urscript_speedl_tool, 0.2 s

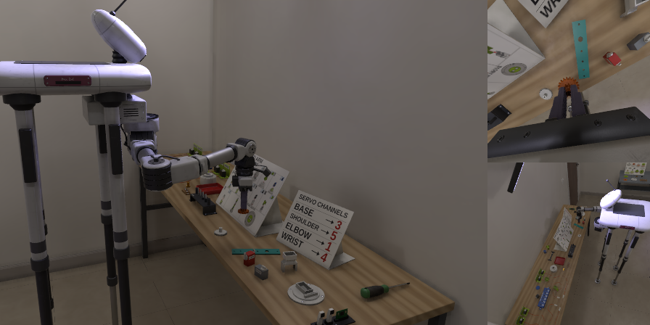R 17 570 1465, 0 100 0, 11 0 -99, 10. Base. Camera 741, 1 27 96, 100 -3 0

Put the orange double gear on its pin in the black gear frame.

speedl(in_tool([0.000, 0.000, 0.000, 0.00, 0.00, 0.00]), a=5)
rq_move(255)
set_base([0.000, 0.198, 0.00])
